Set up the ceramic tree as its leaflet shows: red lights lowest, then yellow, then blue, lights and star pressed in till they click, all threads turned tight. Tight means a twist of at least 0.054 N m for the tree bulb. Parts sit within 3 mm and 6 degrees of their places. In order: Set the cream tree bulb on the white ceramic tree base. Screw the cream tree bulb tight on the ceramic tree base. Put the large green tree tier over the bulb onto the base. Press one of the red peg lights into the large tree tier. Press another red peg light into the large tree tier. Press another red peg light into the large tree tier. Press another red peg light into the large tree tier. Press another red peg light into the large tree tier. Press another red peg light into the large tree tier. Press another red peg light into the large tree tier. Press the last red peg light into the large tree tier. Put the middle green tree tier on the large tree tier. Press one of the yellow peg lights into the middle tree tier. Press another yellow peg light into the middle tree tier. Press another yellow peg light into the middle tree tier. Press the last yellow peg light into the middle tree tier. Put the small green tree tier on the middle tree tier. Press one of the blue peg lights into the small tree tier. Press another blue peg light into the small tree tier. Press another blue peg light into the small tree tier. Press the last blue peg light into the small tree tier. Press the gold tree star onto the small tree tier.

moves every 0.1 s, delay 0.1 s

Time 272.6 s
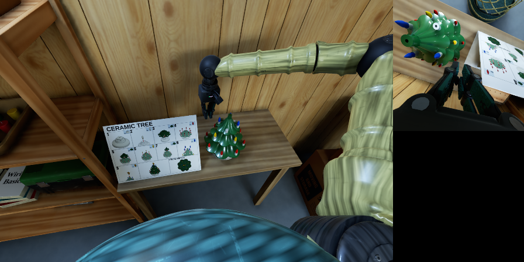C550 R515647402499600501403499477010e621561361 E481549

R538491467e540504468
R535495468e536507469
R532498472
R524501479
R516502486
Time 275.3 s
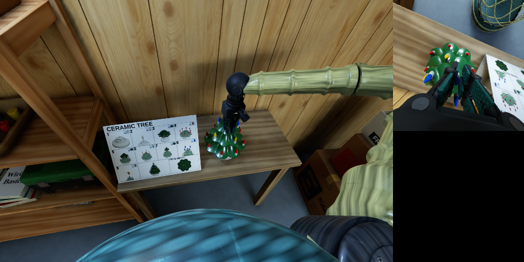C549 R536654385500600500403500476010e644567342 E481549

R500504502
R501506501
R501508501
R501509501
R500507501
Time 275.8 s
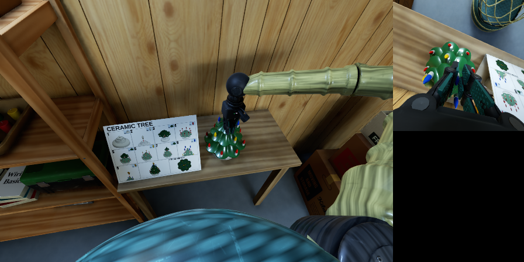C549 R537656386499600500403499476010e644568342 E481549

hold
hold
R500503500
R500500499
R500500498
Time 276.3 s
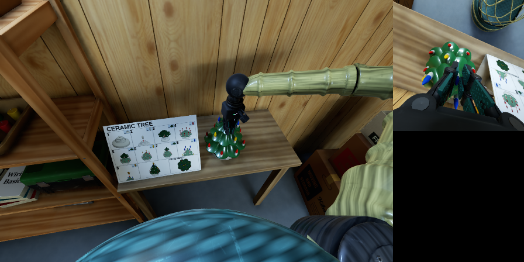C549 R536656386500600500403500476010e644568342 E481549

R500500497500500500510
R499500498500500500507
R499500499
hold
hold
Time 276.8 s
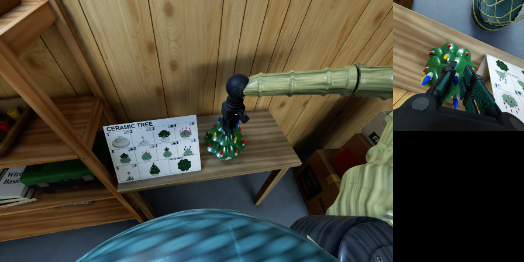C549 R536656385500600500403500476018e644567342 E481549

hold
R500488499
R499476501500499500508
R493473506500495500500e496494503
R485478511500491499500
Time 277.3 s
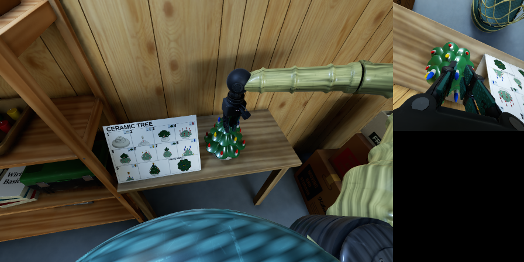C549 R536649385499600500403499475024e645566341 E481549

R477489518500487499500
R472499524500484500500
R471504524500482500500
R471505524500482500500
R471507524500482500500
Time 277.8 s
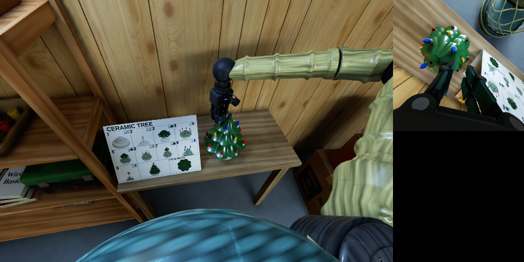C550 R523646396500600500414500449026e633562352 E481549

R470511524500482501500e469504523
R470518524501482501500
R471523525501482500500
R471524525501482500500
R470525524501482501500
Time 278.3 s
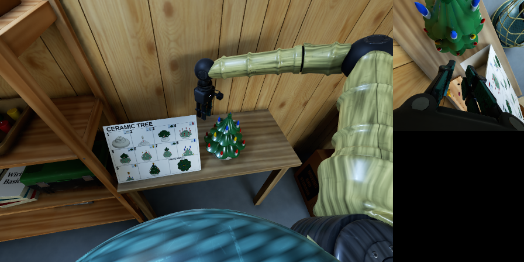C550 R507655410501600499437500422026e615563365 E481549

R471525524501482501500
R471525524501482501500
R471525525501482500500e464516516
R471526525501481500500e465518514
R470526525501481501500e464520513
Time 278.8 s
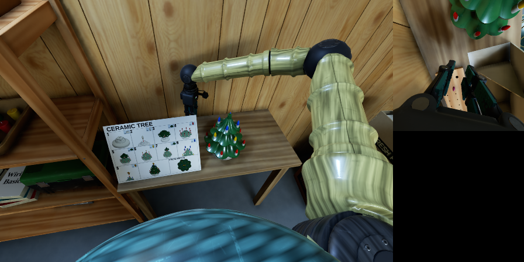C550 R491669424501600499467499406026e595570375 E481549

R471525524501482501500
R471525524501482500500
R471525524501482500500
R473523523501484501500
R478520520502486501500
